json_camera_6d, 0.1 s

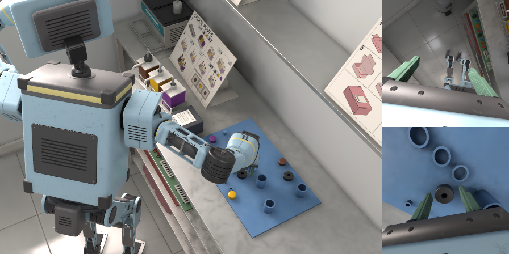R 223 193 1875, -1 66 75, 99 13 -9, 60. L -575 -360 1839, -1 65 76, 97 18 -14, 110. Base. Camera 1578, 1 -65 -76
{"right": {"position": [0.223, 0.193, 1.875], "rotation": [0.155, -0.742, 0.652, 0.988, 0.126, -0.091], "gripper": 0.060}, "left": {"position": [-0.575, -0.360, 1.839], "rotation": [0.224, -0.739, 0.635, 0.975, 0.178, -0.136], "gripper": 0.110}, "base": [0.000, 0.000, 0.000]}

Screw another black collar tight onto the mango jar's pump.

{"right": {"position": [0.223, 0.197, 1.879], "rotation": [0.155, -0.743, 0.651, 0.988, 0.125, -0.093], "gripper": 0.060}, "left": {"position": [-0.576, -0.360, 1.839], "rotation": [0.224, -0.740, 0.635, 0.975, 0.178, -0.136], "gripper": 0.110}, "base": [0.000, 0.000, 0.000]}
